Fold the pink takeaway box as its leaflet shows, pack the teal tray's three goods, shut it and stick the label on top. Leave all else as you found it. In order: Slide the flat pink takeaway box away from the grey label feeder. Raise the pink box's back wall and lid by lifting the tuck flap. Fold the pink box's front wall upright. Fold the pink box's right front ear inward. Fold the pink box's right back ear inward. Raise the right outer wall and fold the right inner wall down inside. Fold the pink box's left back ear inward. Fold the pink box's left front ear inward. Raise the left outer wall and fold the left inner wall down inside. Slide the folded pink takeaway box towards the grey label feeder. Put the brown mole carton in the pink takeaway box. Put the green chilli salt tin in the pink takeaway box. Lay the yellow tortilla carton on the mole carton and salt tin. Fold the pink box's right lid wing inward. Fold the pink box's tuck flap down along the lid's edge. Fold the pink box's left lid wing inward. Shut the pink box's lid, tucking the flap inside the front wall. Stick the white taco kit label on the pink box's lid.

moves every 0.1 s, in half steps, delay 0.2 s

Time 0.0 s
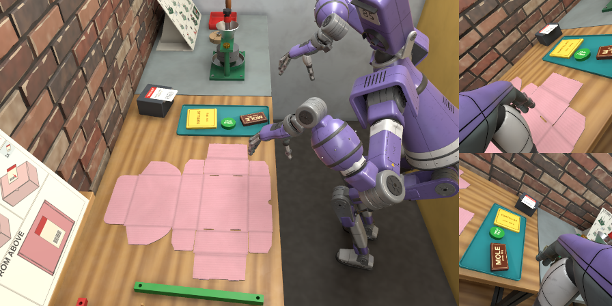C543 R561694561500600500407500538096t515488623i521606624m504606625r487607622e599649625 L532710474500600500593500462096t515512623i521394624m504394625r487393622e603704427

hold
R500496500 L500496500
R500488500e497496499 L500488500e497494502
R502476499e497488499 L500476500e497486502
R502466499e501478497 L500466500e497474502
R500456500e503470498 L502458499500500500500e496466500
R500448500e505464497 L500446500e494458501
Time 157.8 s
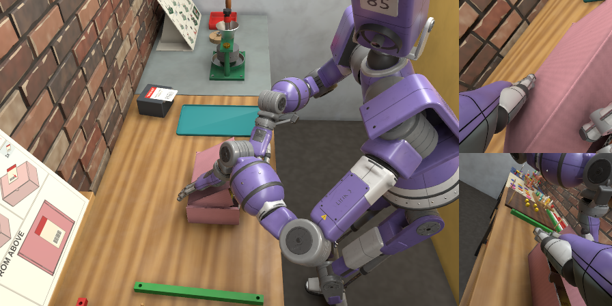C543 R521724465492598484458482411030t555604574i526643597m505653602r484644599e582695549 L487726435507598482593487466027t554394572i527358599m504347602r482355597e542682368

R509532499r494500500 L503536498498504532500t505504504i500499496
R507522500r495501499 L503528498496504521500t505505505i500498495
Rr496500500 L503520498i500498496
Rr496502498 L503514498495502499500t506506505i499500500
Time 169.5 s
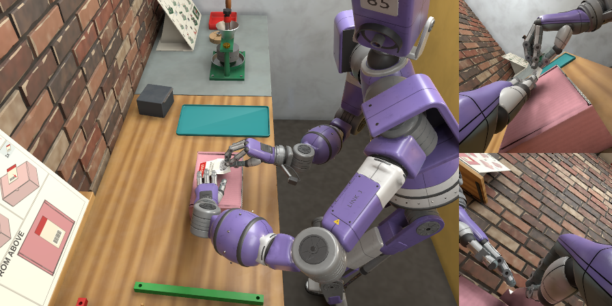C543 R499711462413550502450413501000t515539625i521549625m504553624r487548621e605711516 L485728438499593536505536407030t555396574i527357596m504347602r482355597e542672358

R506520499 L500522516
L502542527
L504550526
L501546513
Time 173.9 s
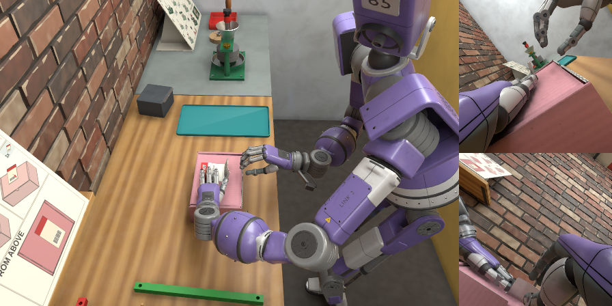C543 R512716461413550502450413501019t515529624i521564626m504563625r487564622e613709519 L485738447497590543503544410029t556396574i527358598m504348603r482356599e542682367

Li498509509m500505505r500505503
Li497509508
R493500520501494490500 Lt501501501r500506503
R485496556502482476500 Li497509509r500507505
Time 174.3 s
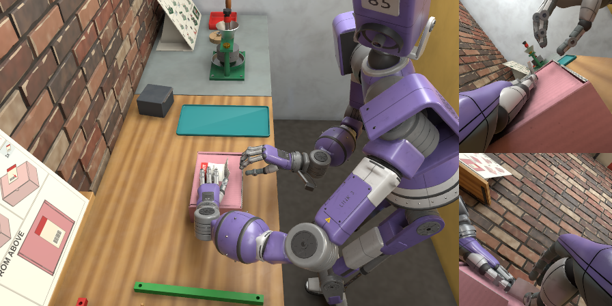C543 R511716461414550502450414501019t515529624i521564626m504563625r487564622e613709519 L485739447497590543503543410030t556396574i527357597m504347602r482356597e542682368

R479490585503472466500
R477486591504466465500e462444646 Lt500501501m501506507r500505505
R477486591505464462500e426414673 Lr500506506
R470496579504470465500e416404648 Lt500500501i498510510r500505505
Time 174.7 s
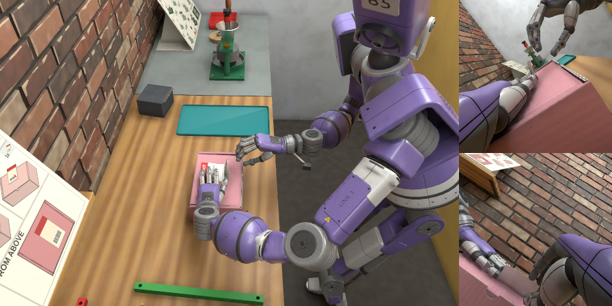C543 R508714477428569488433427486019t515529624i521564626m504563625r487564622e611702538 L485739447498590543503543410031t555396574i526356596m504346601r482356596e542682368

R455512553502482476500e434438580 Lt503501501i498510510r500505506
R452530524500494488500 Lt500500501m501507508r501506507
R469542507 Lt501501500
R491538501 L503520493t502501500r500507508
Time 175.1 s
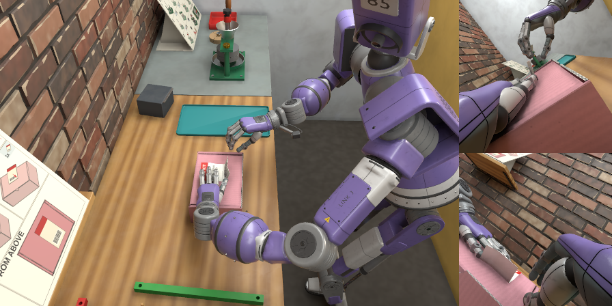C543 R501717486441578482425438477019t515529624i521564626m504563625r487564622e597689557 L485739447498590543503543410031t556396575i527356596m504346601r482355596e542682368

R500524500 L502516487483500499500t501500500m501506506
R498516501 L500510481480500498500i498510510r501508509
Rt499490503 L498506478480500498500m502506507r501507508
Rt498489503 L499506475482500497500t500500499m502508508r502507508
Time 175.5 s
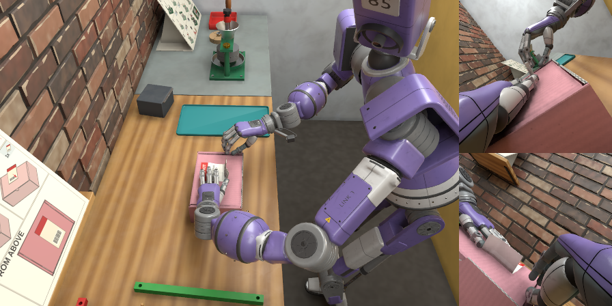C543 R500721486441578481425438477011t516538622i521564626m504563625r487564622e598691556 L485738446497592540503540408031t557397575i526357597m504346601r482355597e541680366

Rt498487504 Lt499499500r501506507
Rt498485504 Li500509508
Rt498483504 Lr500505506
R497512502t498482503 Li500508507r500505505
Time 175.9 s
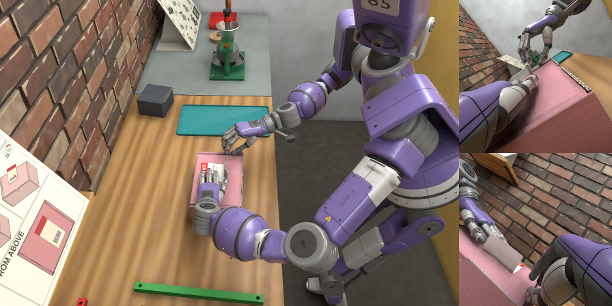C543 R500720486441578481425438477011t516538623i521564626m504563625r487564622e597691556 L485737444498593536503536407029t556396574i526358599m505347602r483356599e541678365

Rt498481503 L500518484r500505505
Rt498480503 L499518471i500507507m499506506r500503503
Rt498479503 L499516463i500506507r500504505e502488487
Rt498477503 L499516471e500488488
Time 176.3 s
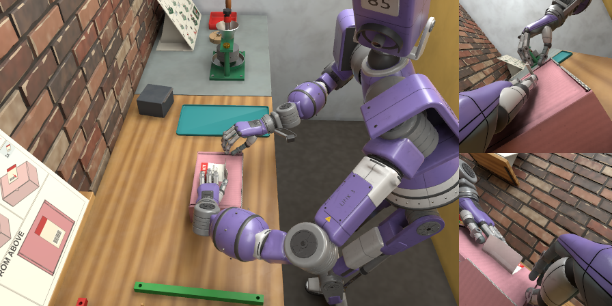C543 R500720486441578481425438477012t516536623i521564626m504563625r487564622e597691556 L485737442498593536503536407029t555396574i526358598m505347602r483356598e541678364

Rt497477503 Li501507507r500506506
Rt498476503 Lm499507507r500505505
Rt497475503 Li500506506r500508508
Rt497474503 L499508491i500506506m499507508r500505505
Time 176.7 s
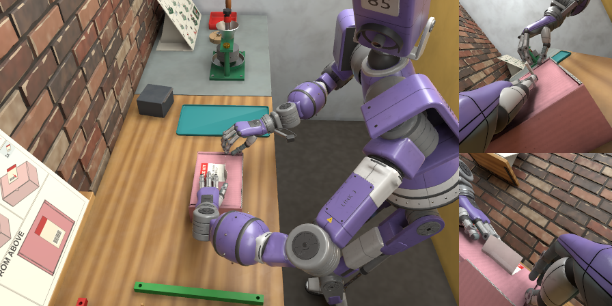C543 R500720486440578481425438477014t516535623i521564626m504563625r487564622e597691556 L485737440498593536503536407029t555396574i527358598m505347602r483355598e541677363

Rt497473503 L502488496r499504504
Rt497472503 L509474504i500505505
Rt497471503 L521476515m499505505
Rt497471502 L528484520i501497497m500501500r500497497
